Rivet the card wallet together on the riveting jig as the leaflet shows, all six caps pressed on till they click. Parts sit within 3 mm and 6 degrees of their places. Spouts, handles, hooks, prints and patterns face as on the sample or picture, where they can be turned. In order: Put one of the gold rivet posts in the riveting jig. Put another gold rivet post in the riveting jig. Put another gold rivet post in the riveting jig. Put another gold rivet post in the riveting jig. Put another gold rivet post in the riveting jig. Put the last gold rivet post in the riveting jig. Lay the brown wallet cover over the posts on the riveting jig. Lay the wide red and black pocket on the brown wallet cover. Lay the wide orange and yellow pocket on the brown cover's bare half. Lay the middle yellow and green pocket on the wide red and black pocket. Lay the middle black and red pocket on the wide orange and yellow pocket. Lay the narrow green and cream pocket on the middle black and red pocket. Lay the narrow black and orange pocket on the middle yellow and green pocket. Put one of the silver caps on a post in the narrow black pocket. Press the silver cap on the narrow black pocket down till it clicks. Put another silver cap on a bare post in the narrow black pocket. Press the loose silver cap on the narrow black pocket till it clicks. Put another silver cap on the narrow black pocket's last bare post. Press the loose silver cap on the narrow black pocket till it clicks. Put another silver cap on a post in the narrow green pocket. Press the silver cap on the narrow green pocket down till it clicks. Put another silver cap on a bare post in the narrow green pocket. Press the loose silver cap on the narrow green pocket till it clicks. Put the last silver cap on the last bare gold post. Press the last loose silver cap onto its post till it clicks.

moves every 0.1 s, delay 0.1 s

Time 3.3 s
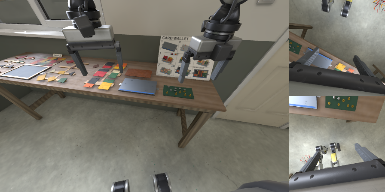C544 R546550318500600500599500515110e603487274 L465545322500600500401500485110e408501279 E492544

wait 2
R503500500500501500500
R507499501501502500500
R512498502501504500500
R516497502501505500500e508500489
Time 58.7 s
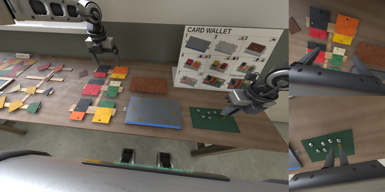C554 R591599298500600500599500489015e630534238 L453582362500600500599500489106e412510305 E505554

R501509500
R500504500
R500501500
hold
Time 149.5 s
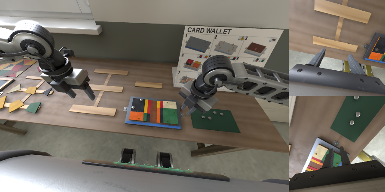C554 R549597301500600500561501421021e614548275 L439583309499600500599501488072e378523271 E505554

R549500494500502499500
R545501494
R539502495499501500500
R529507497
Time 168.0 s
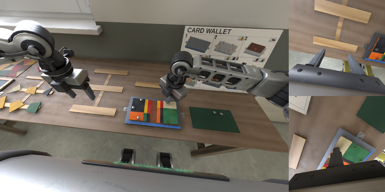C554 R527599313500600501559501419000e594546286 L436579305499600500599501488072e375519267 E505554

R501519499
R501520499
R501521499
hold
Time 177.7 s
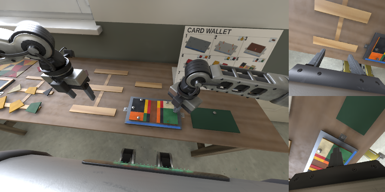C554 R534598300500600500559500419000e603545279 L436579305499600500599501488072e375519267 E505554

R498509499
R499512500
R500516500
R500519500
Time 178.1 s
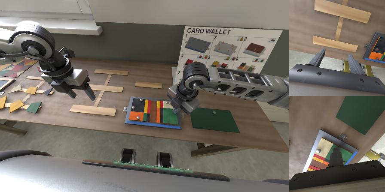C553 R534600300500600501559501419000e603546279 L436579305499600500599501488072e375519268 E505554

hold
hold
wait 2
R500514500
R500508500
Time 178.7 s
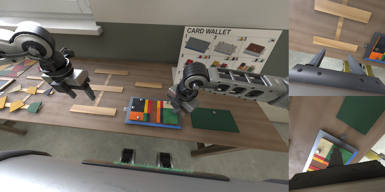C553 R534600300500600501559501419000e603546279 L436579305499600500599501488072e375519268 E505554

R500497500
R501486500
R507482500
R515487500500500500521
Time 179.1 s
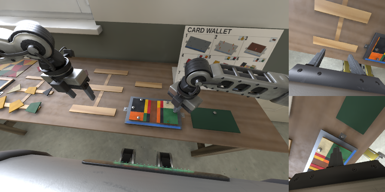C554 R538599303500600500559500419000e607548283 L439583309499600500599501488072e378523271 E505554

R527494501
R537498501
R545500501
R550500501
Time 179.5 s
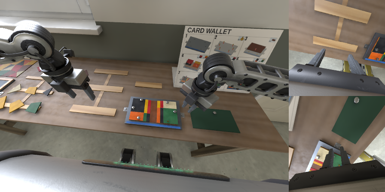C554 R548593299500600500559500419021e612541271 L436579305499600500599501488072e375519267 E505554

R552500501
R552500501
R548501501
R543502501
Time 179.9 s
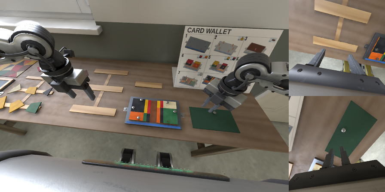C554 R571593300500600500559500419021e623536253 L436579305499600500599501488072e375519267 E505554

R532507501
R521512500
R511514500
R504511500
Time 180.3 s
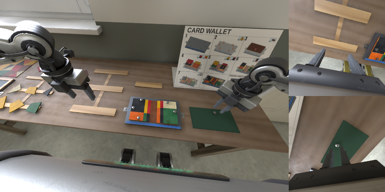C554 R583597300500600500559500419021e626534243 L436579305499600500599501488072e375519267 E505554

R500506500
hold
R500501500
hold
hold
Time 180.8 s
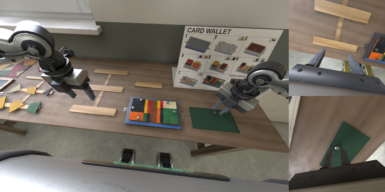C554 R584599300500600500559500419021e626534243 L436579305499600500599501488072e375519267 E505554

hold
R500502500
R500505501
R500509501
R500512500
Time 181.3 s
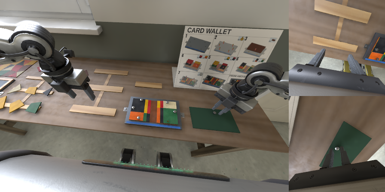C554 R584601300500600500559500419021e626535243 L436579305499600500599501488072e375519267 E505554

R499510499
R499507500
R500503500
R500501500
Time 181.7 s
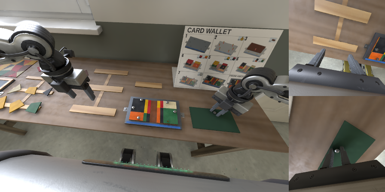C554 R584605300500600500559500419021e626536243 L436579305499600500599501488072e375519267 E505554

R500500500500500500479
hold
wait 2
R500499500
R500495500
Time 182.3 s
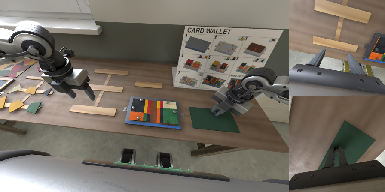C554 R584605300500600500559500419013e626536243 L436579305499600500599501488072e375519267 E505554

R499489500
R496480499
R491474498
R482478496
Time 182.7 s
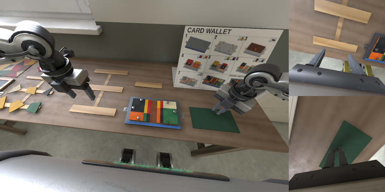C554 R583600300500600500559500419013e626535243 L436579305499600500599501488072e375519267 E505554

R471486494
R459494492e493504524
R451498490e489506532
R448500490
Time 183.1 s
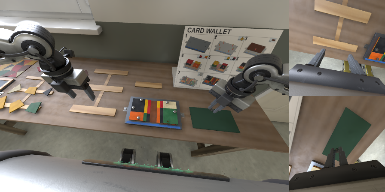C554 R567593297500600500559500419013e622536254 L436579305499600500599501488072e375519267 E505554

R448501489
R447501489
R448500490
R451500490
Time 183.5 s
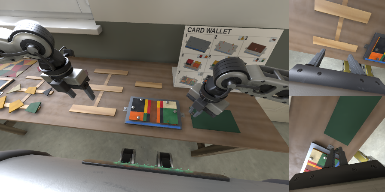C554 R550596297501600500559500419013e617544272 L439582309499600500599501488072e378523272 E505554

R456501491
R466506493
R477511495
R489513497
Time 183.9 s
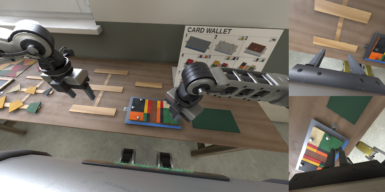C554 R531598293501600500559500419013e602550286 L439583309499600500599501488072e378523272 E505554

R496511499
R499507500
hold
hold
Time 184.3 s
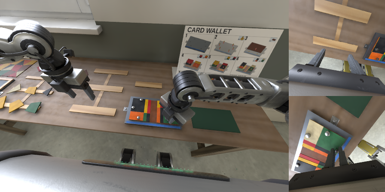C554 R527602292500600500559500419013e599553287 L439582309499600500599501488072e378523272 E505554

hold
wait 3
R500502500
R500504500
R501505500
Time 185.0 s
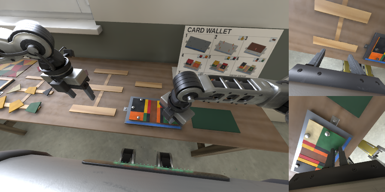C554 R527603292500600500559500419013e599553287 L439583309499600500599501488072e378523272 E505554

R501504500
R500502500
hold
hold
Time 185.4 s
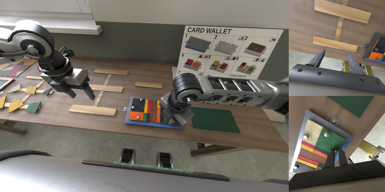C554 R528604292500600500559500419013e599553287 L439582309499600500599501488072e378523272 E505554

R500501500500500500510
R500501500500500500508
hold
hold
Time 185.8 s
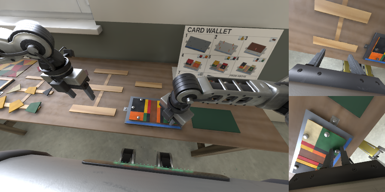C554 R528604292500600500559500419021e599554287 L439583309499600500599501488072e378523272 E505554

R500498500
R500496500
R500494500
R500493500
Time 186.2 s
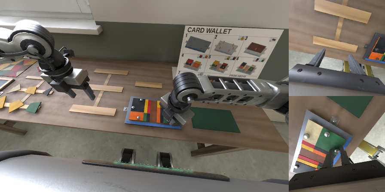C554 R528603292500600500558500419021e599553287 L439582309499600500599501488072e378523272 E505554

R500495500
hold
hold
R500500500500500500479
hold
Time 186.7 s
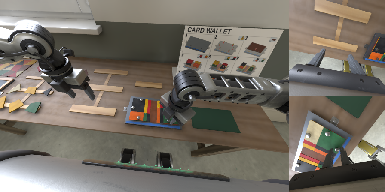C554 R528601292500600500558500419021e599552287 L439582309499600500599501488072e378523272 E505554

hold
hold
hold
R499503500
R498506499
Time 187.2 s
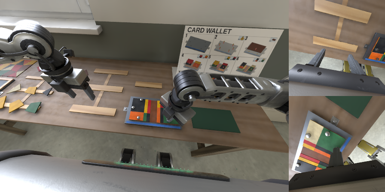C554 R528601292500600500558500419000e599552287 L439582309499600500599501488072e378523272 E505554

R498509499
R499511500
R500515500
R500517500
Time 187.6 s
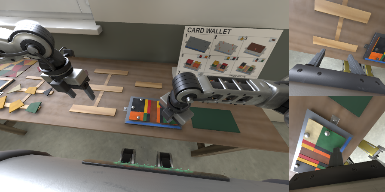C554 R527603292500600500559500419000e599553288 L439582309499600500599501488072e378523272 E505554

R501518500
hold
hold
R501512499
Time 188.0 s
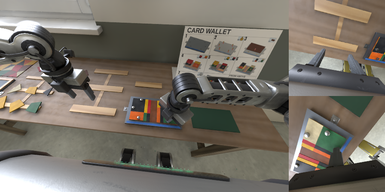C554 R527603293500600501559501419000e599554288 L439583309499600500599501488072e378523272 E505554

R501505499
R501493500
R501478500
R505463500
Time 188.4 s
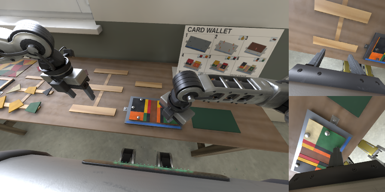C554 R527600292500600500558500419000e599553288 L439582309499600500599501488072e378523271 E505554

R513458499500500500540
R524465498500500500540
R534475498500500500540
R544486498500500500526
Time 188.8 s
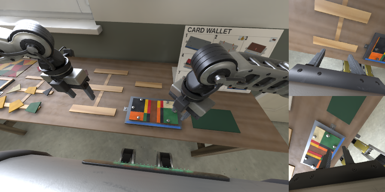C554 R535585292500600500559500419043e604544286 L439582309499600500599501488072e378523272 E505554

R551494497
R553499496
R552500496
R546500497
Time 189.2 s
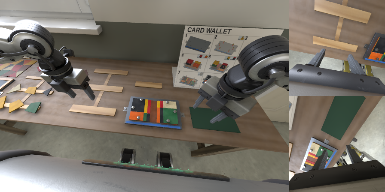C554 R557582290499600500559500419060e621539266 L439582309499600500599501488072e378523271 E505554

R539500498
R527500499
R516501499
R507501500
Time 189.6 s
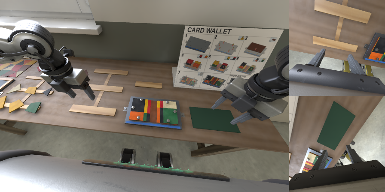C554 R572582289500600500559500419060e629535247 L439582309499600500599501488072e378523272 E505554

hold
R500500500
hold
hold
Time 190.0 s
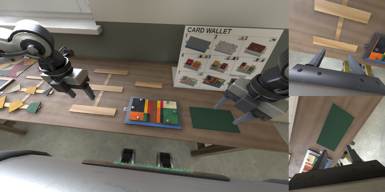C554 R573582289500600500558500419060e629534245 L439582309499600500599501488072e378523272 E505554

hold
hold
hold
hold
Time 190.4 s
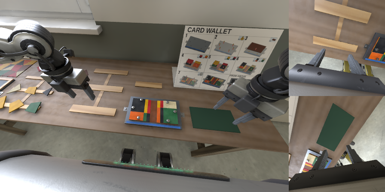C554 R573582289500600500558500419060e629534245 L439582309499600500599501488072e378523272 E505554

done
